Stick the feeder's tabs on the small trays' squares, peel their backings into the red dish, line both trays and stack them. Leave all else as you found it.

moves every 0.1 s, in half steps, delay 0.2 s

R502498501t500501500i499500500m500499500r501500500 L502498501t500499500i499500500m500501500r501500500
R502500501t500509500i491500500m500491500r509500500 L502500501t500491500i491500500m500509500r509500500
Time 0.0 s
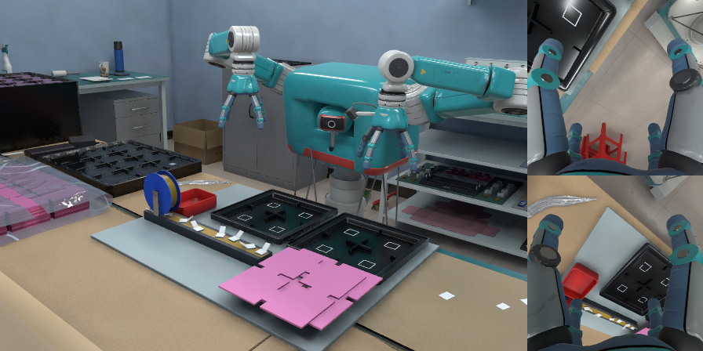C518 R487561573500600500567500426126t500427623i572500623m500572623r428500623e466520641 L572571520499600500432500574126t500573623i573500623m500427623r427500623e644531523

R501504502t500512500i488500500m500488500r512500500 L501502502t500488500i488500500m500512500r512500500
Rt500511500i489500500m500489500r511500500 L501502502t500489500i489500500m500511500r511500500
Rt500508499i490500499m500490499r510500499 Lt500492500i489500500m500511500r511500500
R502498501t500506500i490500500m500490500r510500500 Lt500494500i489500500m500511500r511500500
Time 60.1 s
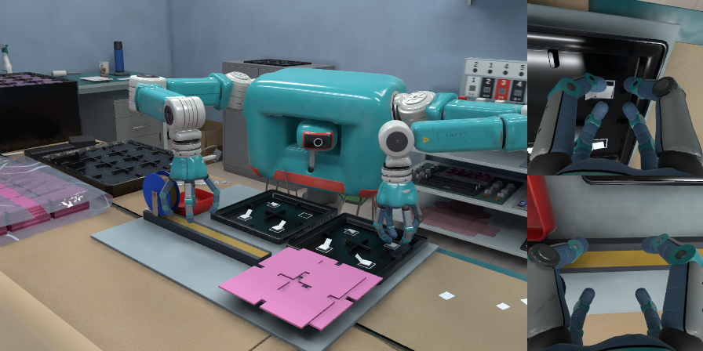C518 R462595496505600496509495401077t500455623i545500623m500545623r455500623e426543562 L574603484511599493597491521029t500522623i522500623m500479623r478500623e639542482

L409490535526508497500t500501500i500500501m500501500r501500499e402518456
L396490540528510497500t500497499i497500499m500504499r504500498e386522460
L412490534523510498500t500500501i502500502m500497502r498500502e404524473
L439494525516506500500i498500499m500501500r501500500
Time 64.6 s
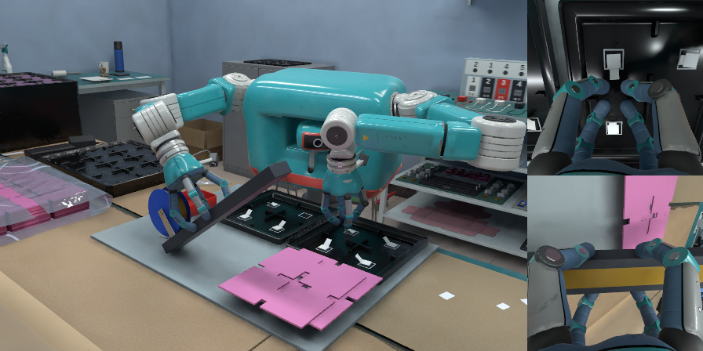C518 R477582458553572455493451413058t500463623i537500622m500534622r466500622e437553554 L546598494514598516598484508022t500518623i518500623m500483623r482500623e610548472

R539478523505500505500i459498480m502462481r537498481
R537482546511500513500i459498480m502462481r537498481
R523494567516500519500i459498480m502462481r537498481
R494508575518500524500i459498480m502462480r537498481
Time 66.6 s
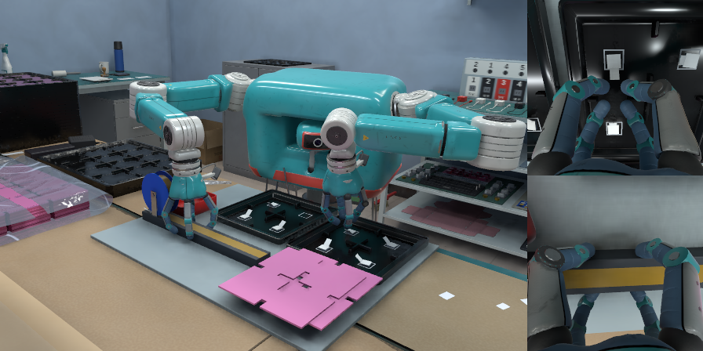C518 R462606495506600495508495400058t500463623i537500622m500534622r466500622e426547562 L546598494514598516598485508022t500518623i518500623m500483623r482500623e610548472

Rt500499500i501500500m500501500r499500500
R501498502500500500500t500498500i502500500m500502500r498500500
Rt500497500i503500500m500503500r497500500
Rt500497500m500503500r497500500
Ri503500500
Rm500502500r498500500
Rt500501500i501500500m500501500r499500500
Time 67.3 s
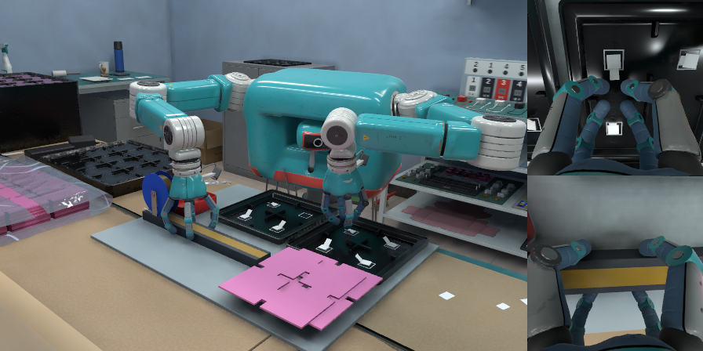C518 R462606495506600495508494400068t500458623i542500623m500539623r461500623e426547562 L546598494514598516598485508022t500518623i518500623m500483623r482500623e610548472

Rt500501500m500502500r497500500
R500490500m500502500
R500480500t500499500m500502500
R502464501
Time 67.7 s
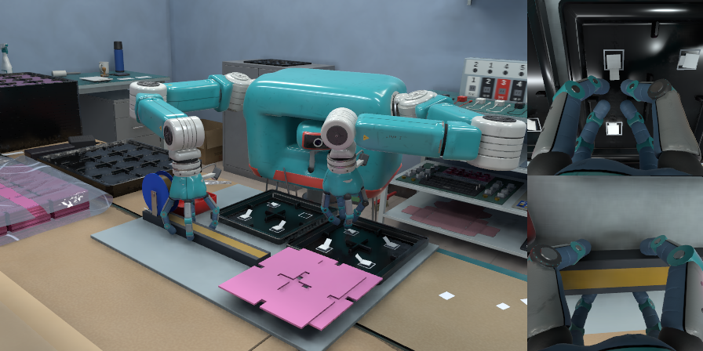C518 R462606495506600495508495400069t500458623i543500623m500540623r459500623e426547562 L546598494514598516598485508022t500518623i518500623m500483623r482500623e610548472

R501450502
R501448502
R499456502e502474501
R500450500500490500500t500501500i499500500e504470499
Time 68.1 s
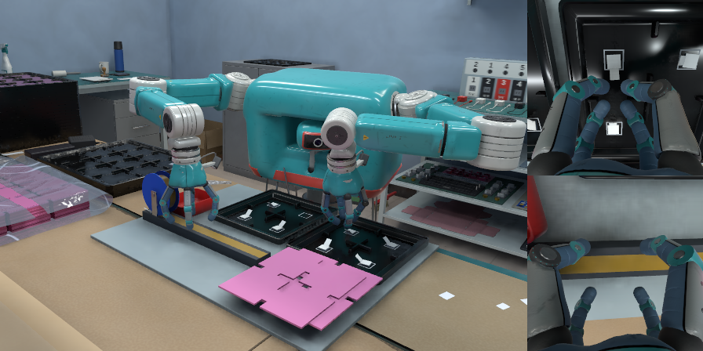C518 R462598495506600495508494400071t500457623i543500623m500542623r458500623e426544562 L546598494514598516598485508022t500518623i518500623m500483623r482500623e610548472

R498430501499474502500
R486412513499460504500
R467402528499448504500
R447418550499444504500
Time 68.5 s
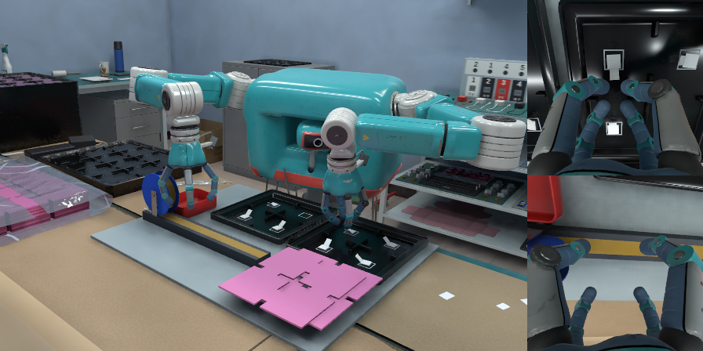C518 R461585495505600495522494403071t500458623i542500623m500542623r458500623e427537562 L546598494514598516598485508022t500518623i518500623m500483623r482500623e610548472

R426450567499442504500
R410478577501442504500e443494580
R407492580501442504500e444500588
R407500580501442504500e450506592
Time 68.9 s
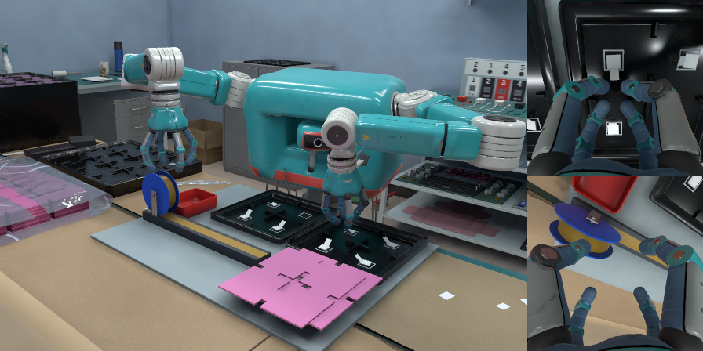C518 R448571507504600496560495420070t500458623i542500623m500542623r458500623e419531572 L546598494514598516598485508022t500518623i518500623m500483623r482500623e610548472

R410510579501442504500e459508588
R421536569501442502500
R437570555501442502500
R459594536501442502500
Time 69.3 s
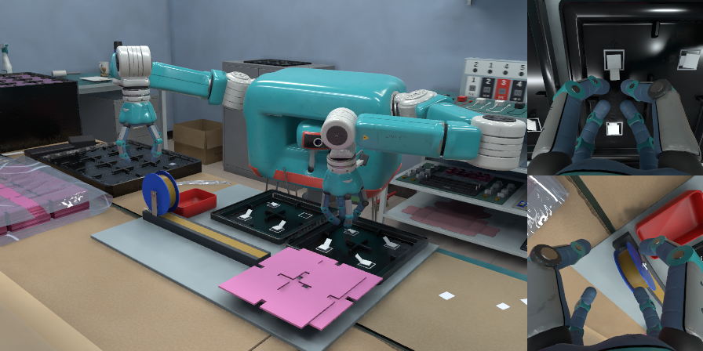C518 R427573524502600498588497453070t500458623i542500623m500542623r458500623e408531592 L546598494514598516598485508022t500518623i518500623m500483623r482500623e610548472

R483608516501442502500
R498600506501450502500
R501576502501462502500
R502544501499476502500
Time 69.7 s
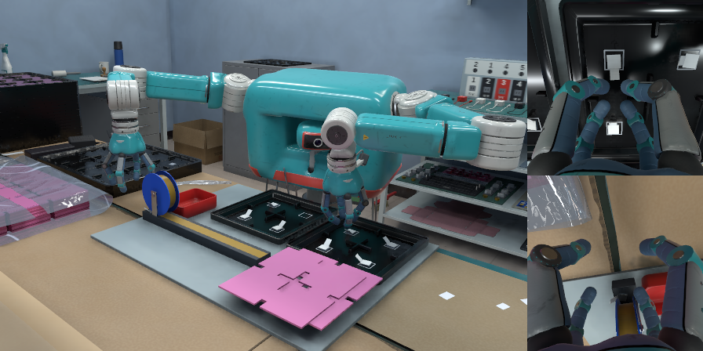C518 R420595530501600500600499495070t500458623i542500623m500542623r458500623e404541601 L546598494514598516598485508022t500518623i518500623m500483623r482500623e610548471

R502516501
hold
hold
R500478500487494494500t500491500i509500500m500509500r491500500e496486522
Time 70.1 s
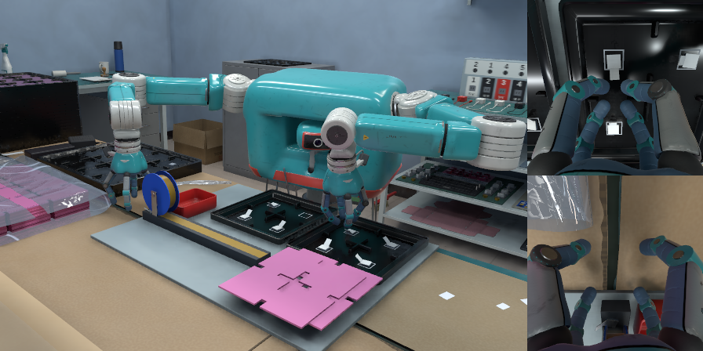C518 R420603530500600500600500509070t500458623i542500623m500542623r458500623e404546601 L546598494514598516598485508022t500518623i518500623m500483623r482500623e610548472

R500460500476486489500t500483500i517500500m500517500r483500500
R500452500472484488500t500482500i519500500m500519500r482500500
R502456499473484486500i513500500m500513500r487500500
R504460495471486486500
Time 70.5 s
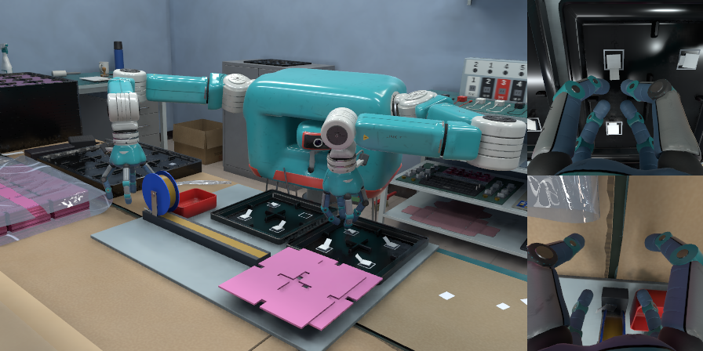C518 R420598529506599488599496516092t500447623i552500623m500552623r448500623e403544605 L546598494514598516598485508022t500518623i518500623m500483623r482500623e610548472

R506464493471486486500
R508468492473484486500m500501500
R509470490472484488500
R510472488472484488500
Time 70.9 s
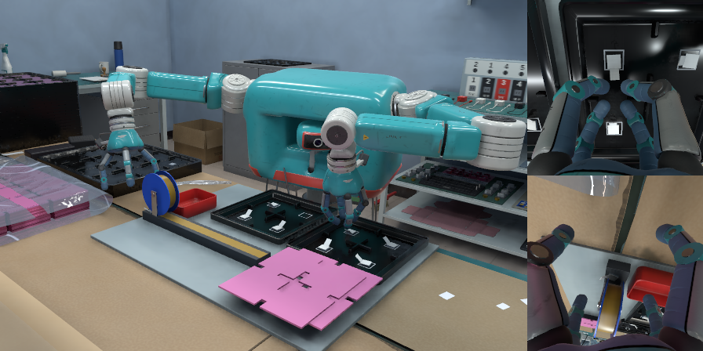C518 R421590528518593469595491529109t500439623i561500623m500561623r439500623e402542615 L546598494514598516598485508022t500518623i518500623m500483623r482500623e610548472

R511474489473484486500
R513478485471484486500
R515482483471484486500
R517484482473484486500
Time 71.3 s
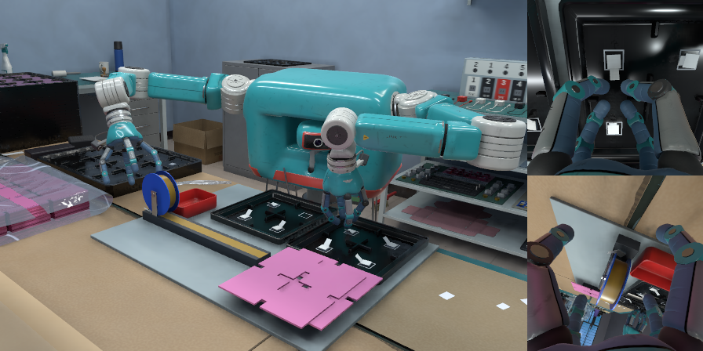C518 R423584524532583453590489543109t500439623i561500623m500561623r439500623e401543621 L546598494514598516598485508022t500518623i518500623m500483623r482500623e610548472

R518486480472486488500
R520490479470486488500
R521494477472486488500e500528494
R523504477484490491500
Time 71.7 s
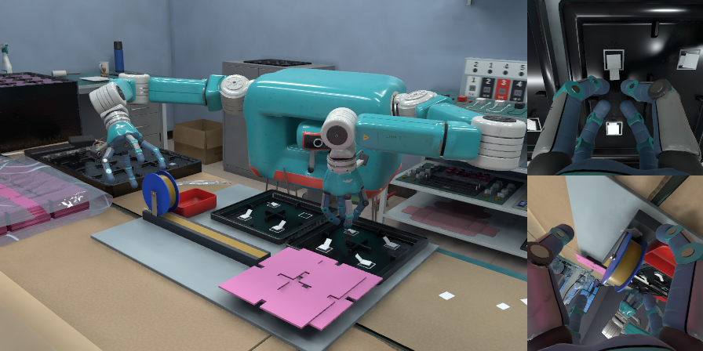C518 R428581519546567442583491555109t500439623i561500623m500561623r439500623e401548623 L546598494514598516598485508022t500518623i518500623m500483623r482500623e610548472

R524514482
R524518482
R523516484
R515508490
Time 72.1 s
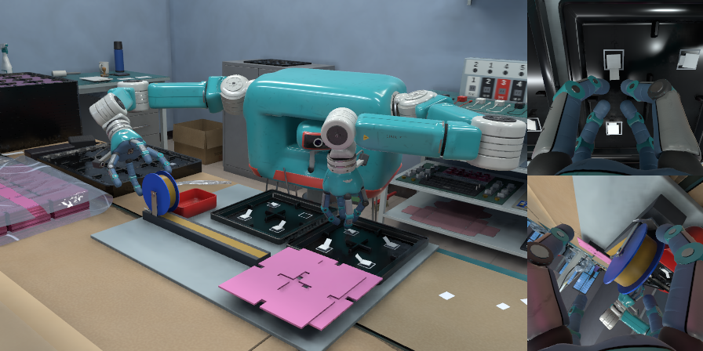C518 R433583515553559438579493561109t500439623i561500623m500561623r439500623e401553621 L546598494514598516598485508022t500518623i518500623m500483623r482500623e610548472

hold
hold
hold
R511502499
R522506494
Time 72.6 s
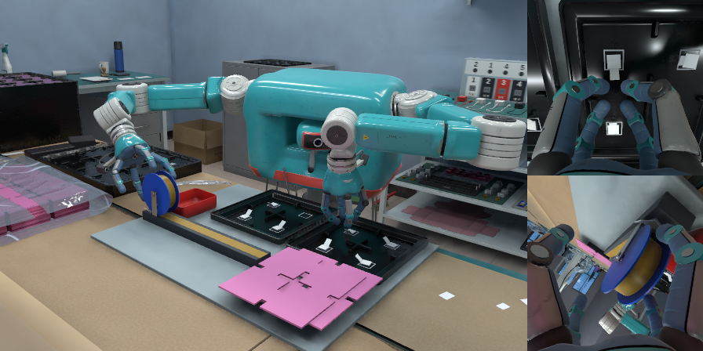C518 R435585512552559438579493561109t500439623i561500623m500561623r439500623e401555618 L546598494514598516598485508022t500518623i518500623m500483623r482500623e610548472

R524510490
R520508487
R516506488
R515504492
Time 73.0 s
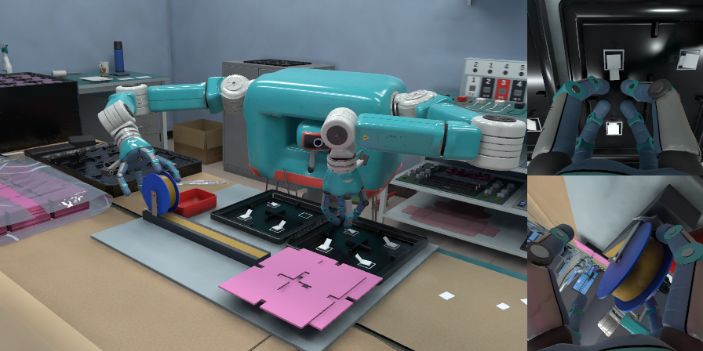C518 R438587511552559438579493560109t500439623i561500623m500561623r439500623e402556616 L546598494514598516598485508022t500518623i518500623m500483623r482500623e610548472

R510502494
R505502495
R502502499
hold
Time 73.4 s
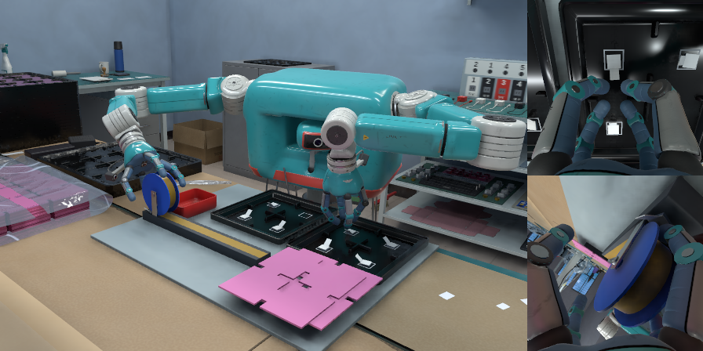C518 R441588509552559438579493560109t500439623i561500623m500561623r439500623e402557613 L546598494514598516598485508022t500518623i518500623m500483623r482500623e610548472

R501500502
Ri502500500
R499500502
hold
R499498504i504500499
R496498505
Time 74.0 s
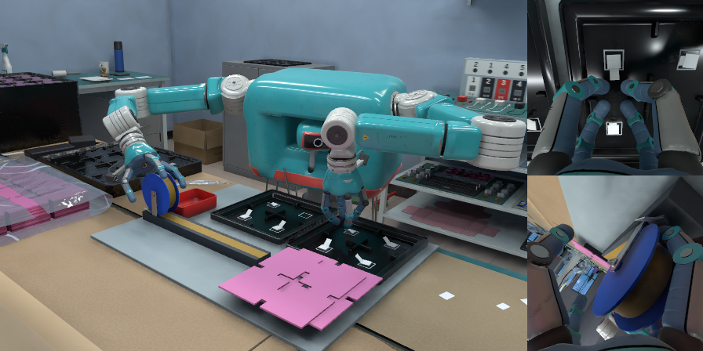C518 R441589508552559438579493560109t500439623i559500624m500561623r439500623e402558613 L546598494514598516598485508022t500518623i518500623m500483623r482500623e610548472

Ri505500499
R497498503i506500499
R497498503i507500499
R496498505
